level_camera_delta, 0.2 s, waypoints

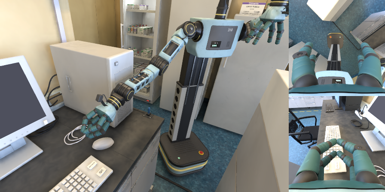R -192 411 425, -54 41 -73, -80 0 60, 0, tips 19 -6 131, 19 7 130, -19 6 131, -19 -7 130. L 539 104 721, 0 100 0, -96 0 -28, 112, tips 19 66 131, 19 -66 131, -19 -66 131, -19 66 131. Camera 612, 2 50 87, 100 -5 0

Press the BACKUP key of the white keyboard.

R500526500t500502499i500497498m500497498r500503499 L501525500
